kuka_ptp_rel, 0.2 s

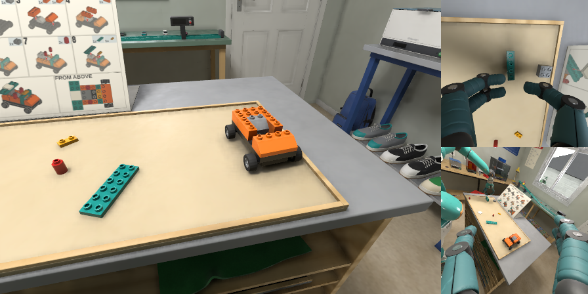R joints 11 56 53 139 124 -74 53, 289 -242 407, 45 86 -23, 84 -33 43, 126, tips 0 -75 146, 12 74 147, -12 74 147. L joints 58 102 -68 94 -84 61 22, 404 577 93, 11 10 -99, 96 23 13, 26, tips 0 22 129, 12 -21 131, -12 -21 130. Torso joints 471. Base. Head 5 35. Camera 195 8 238, 81 7 -58, 9 -100 0

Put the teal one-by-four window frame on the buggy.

R: PTP_REL {A1 -0.05, A2 -0.06, A3 0.14, A4 0.03, A5 0.07, A6 -0.06, A7 0.00}
L: PTP_REL {A1 -0.12, A2 -3.84, A3 -0.12, A4 -8.84, A5 5.53, A6 4.79, A7 -5.79}
L: GRIP(25.7)
